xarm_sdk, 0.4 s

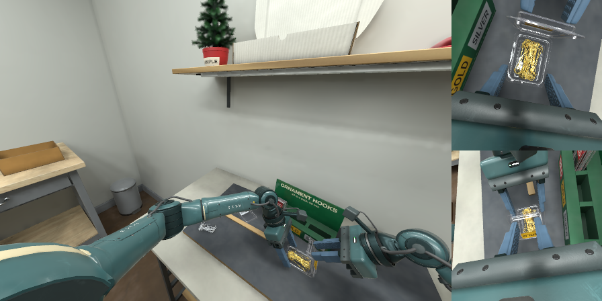R 480 -79 105, 12 69 -71, 99 -17 0, 28. L 492 -13 32, -9 -50 -86, -98 18 0, 67. Base. Camera 112 40 548, 82 40 -41, 44 -90 0
right.set_servo_cartesian([479.8, -79.3, 105.2, 179.8, -44.5, 80.3])
right.set_gripper_position(218)
left.set_servo_cartesian([491.9, -12.6, 31.5, -180.0, -30.4, -100.3])
left.set_gripper_position(521)
base.move(0.0, 0.0, 0.0)

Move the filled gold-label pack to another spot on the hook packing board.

right.set_servo_cartesian([486.4, -38.9, 91.1, 179.7, -44.5, 80.3])
left.set_servo_cartesian([492.7, -12.1, 32.6, -180.3, -30.0, -100.1])
left.set_gripper_position(637)
base.move(-0.2, 0.0, 0.0)
